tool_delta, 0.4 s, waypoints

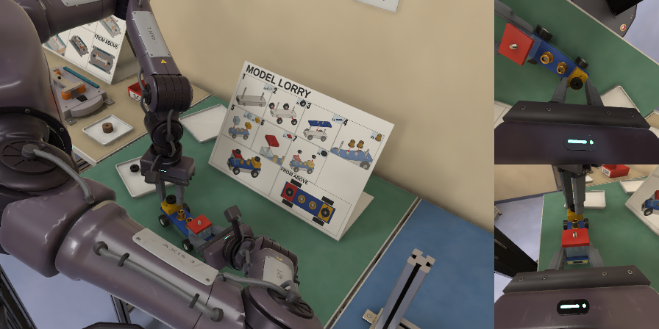R -68 757 608, -60 45 66, 74 0 67, 39. L -149 736 699, 0 100 0, -96 0 27, 34. Base. Camera 807, 3 67 75, 100 -4 0

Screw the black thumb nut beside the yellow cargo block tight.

R500500500500500500490 L501500499500500398500 B500500500
